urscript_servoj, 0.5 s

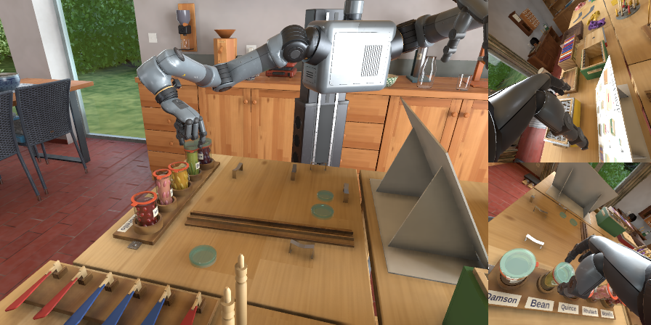R joints -35 54 54 99 101 -96 -68, 260 -615 131, 0 0 -100, 71 71 0, 29, tips 16 14 124, 26 74 125, 6 45 64, -14 42 56. L joints 102 41 -63 79 -108 89 -121, 588 -44 384, 0 0 -100, -100 0 0, 96, tips 17 13 122, 29 -106 123, 6 -107 125, -18 -107 121. Torso joints 660. Base. Camera 1136 -673 458, -88 22 -41, 25 97 0
servoj([-0.6182, 0.9421, 0.9489, 1.7193, 1.7551, -1.6800, -1.1832]) # right
rq_move(177) # right
set_thumb([0.016, 0.014, 0.124]) # right
set_index([0.026, 0.074, 0.125]) # right
set_middle([0.006, 0.045, 0.064]) # right
set_ring([-0.014, 0.042, 0.056]) # right
servoj([1.7763, 0.7083, -1.1025, 1.3795, -1.8837, 1.5574, -2.1140]) # left
rq_move(0) # left
set_thumb([0.017, 0.013, 0.122]) # left
set_index([0.029, -0.106, 0.123]) # left
set_middle([0.006, -0.107, 0.125]) # left
set_ring([-0.018, -0.107, 0.121]) # left
set_torso([0.660])
set_base([0.000, 0.000, 0.0000])

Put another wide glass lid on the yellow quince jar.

servoj([-0.5851, 0.9574, 0.9104, 1.8881, 1.7551, -1.6288, -0.9923]) # right
rq_move(118) # right
set_thumb([0.017, -0.001, 0.124]) # right
set_index([0.027, 0.092, 0.125]) # right
set_middle([0.006, 0.043, 0.072]) # right
set_ring([-0.013, 0.041, 0.063]) # right
servoj([1.7767, 0.7066, -1.1029, 1.3772, -1.8839, 1.5572, -2.1146]) # left
set_base([0.000, 0.000, 0.0002])
